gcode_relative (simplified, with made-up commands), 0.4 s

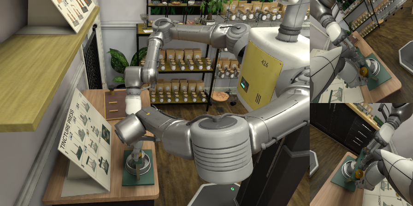R 556 -106 930, 0 -1 -100, 15 99 -1, 42, tips 14 21 134, 26 80 135, 7 80 136, -11 43 71. L 568 45 931, 0 2 -100, 11 99 2, 42, tips 14 -22 134, 26 -79 135, 7 -80 135, -11 -43 71. Base. Camera 611 691 1600, -14 -82 -56, -99 15 2

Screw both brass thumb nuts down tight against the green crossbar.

T1 G91 G1 X-0.7 Y-0.1 Z0.9 A0.5 B-0.2 C23.5 S42.6
T2 G91 G1 X-1.7 Y-1.2 Z0.3 A-0.3 B0.1 C22.0 S42.0
